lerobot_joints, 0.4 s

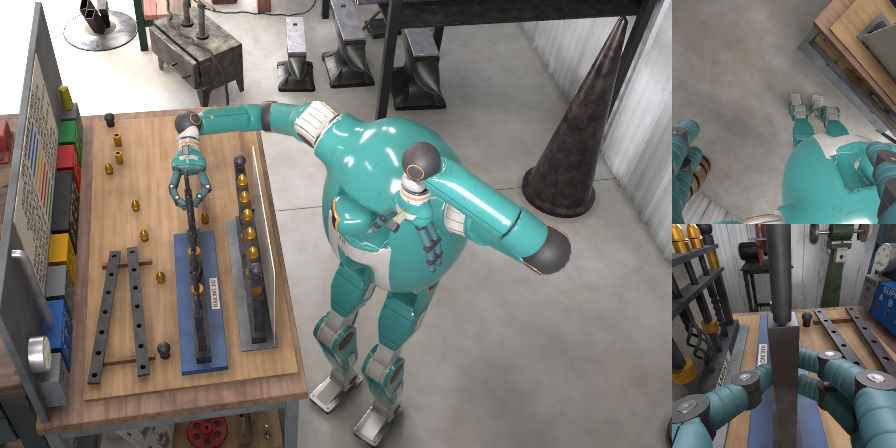R joints -19 50 45 120 -62 66 -142, 338 -393 1033, 66 68 -33, 72 -69 2, 11, tips 0 -14 143, 12 14 146, -12 14 145. L joints 133 80 -66 112 -42 113 -15, 276 207 1275, 0 0 -100, 0 -100 0, 126, tips 0 75 145, 12 -74 147, -12 -74 147. Torso joints 473. Base. Camera 1212 689 2446, -55 -39 -73, -63 78 6
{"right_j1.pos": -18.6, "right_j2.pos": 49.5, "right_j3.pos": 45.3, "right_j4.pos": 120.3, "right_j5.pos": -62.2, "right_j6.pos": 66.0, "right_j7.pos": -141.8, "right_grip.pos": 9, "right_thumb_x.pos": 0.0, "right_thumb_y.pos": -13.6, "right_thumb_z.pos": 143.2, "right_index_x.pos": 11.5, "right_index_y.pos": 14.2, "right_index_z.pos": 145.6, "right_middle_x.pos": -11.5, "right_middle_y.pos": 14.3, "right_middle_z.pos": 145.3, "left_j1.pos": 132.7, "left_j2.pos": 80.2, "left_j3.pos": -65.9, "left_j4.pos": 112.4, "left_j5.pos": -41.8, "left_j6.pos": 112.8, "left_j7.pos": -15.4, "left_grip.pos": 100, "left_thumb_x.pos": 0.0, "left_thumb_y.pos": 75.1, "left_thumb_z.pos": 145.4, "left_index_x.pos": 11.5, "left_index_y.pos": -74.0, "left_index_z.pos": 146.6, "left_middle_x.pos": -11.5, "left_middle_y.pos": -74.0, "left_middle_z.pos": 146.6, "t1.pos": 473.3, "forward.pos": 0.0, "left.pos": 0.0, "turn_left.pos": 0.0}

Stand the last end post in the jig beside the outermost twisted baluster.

{"right_j1.pos": -18.6, "right_j2.pos": 47.8, "right_j3.pos": 43.5, "right_j4.pos": 119.7, "right_j5.pos": -63.3, "right_j6.pos": 66.0, "right_j7.pos": -144.1, "right_grip.pos": 0, "right_thumb_x.pos": 0.0, "right_thumb_y.pos": 23.4, "right_thumb_z.pos": 118.1, "right_index_x.pos": 11.5, "right_index_y.pos": -19.7, "right_index_z.pos": 125.6, "right_middle_x.pos": -11.5, "right_middle_y.pos": -19.6, "right_middle_z.pos": 125.3, "left_j1.pos": 132.7, "left_j2.pos": 80.3, "left_j3.pos": -65.9, "left_j4.pos": 112.5, "left_j5.pos": -41.8, "left_j6.pos": 112.8, "left_j7.pos": -15.4, "left_grip.pos": 100, "left_thumb_x.pos": 0.0, "left_thumb_y.pos": 75.1, "left_thumb_z.pos": 145.4, "left_index_x.pos": 11.5, "left_index_y.pos": -74.0, "left_index_z.pos": 146.6, "left_middle_x.pos": -11.5, "left_middle_y.pos": -74.0, "left_middle_z.pos": 146.6, "t1.pos": 473.5, "forward.pos": -0.1, "left.pos": -0.2, "turn_left.pos": 0.0}
